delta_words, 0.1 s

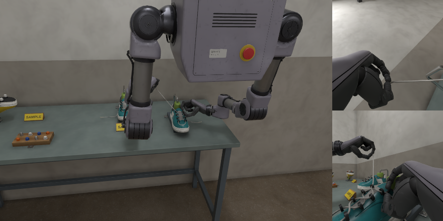R 106 605 1239, -86 51 -10, -44 -60 67, 1, tips 16 35 108, 22 59 109, 5 43 74, -11 40 66, -27 38 60. L -52 470 1277, 20 52 83, -42 81 -40, 0, tips 16 -38 108, 21 -50 109, 5 -45 63, -12 -43 56, -28 -40 51. Base. Camera 1496, 1 43 90, 100 -3 0

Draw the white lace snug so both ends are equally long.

R left 1 down 3 near 2 tipaway 0 close 1t500501500i500497501m500500500r500499500l500500499 L near 1t503493497i499510493m500500500r500500500l500500500 B500500500
